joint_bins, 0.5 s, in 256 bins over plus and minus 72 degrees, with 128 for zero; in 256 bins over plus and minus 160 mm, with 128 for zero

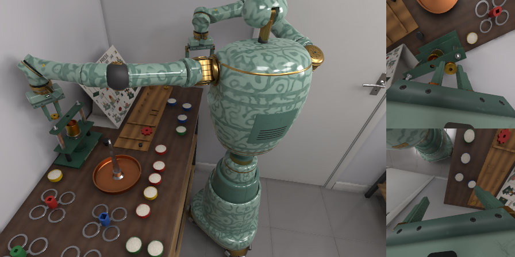R joints 123 -16 -95 81 -91 99 -116, 313 161 314, 0 -1 -100, 0 100 -1, 110. L joints 62 109 -71 46 141 -107 -2, 107 813 254, 1 0 -100, -43 90 0, 28. Torso joints 383. Base. Camera -765 526 892, 71 -23 -67, -28 -96 4

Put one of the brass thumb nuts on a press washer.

128 128 128 128 128 128 128 255 131 127 122 121 129 128 120 0 128 128 128 128
